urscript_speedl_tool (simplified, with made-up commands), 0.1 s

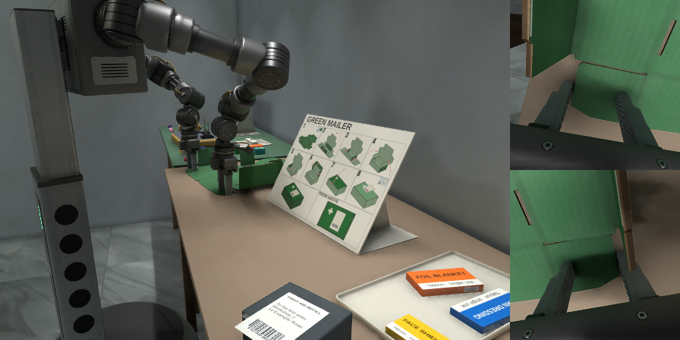R -112 405 1258, -3 100 6, 46 7 -88, 50. L -270 406 1562, 3 100 -5, 46 -6 -89, 51. Base. Camera 1200, -1 26 97, 100 2 0

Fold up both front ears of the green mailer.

right: speedl(in_tool([0.002, -0.008, -0.004, 0.00, 0.00, 0.00]), a=5)
right: rq_move(140)
left: speedl(in_tool([0.003, 0.003, -0.004, -0.02, 0.01, -0.04]), a=5)
left: rq_move(138)
set_base([0.000, 0.000, 0.00])
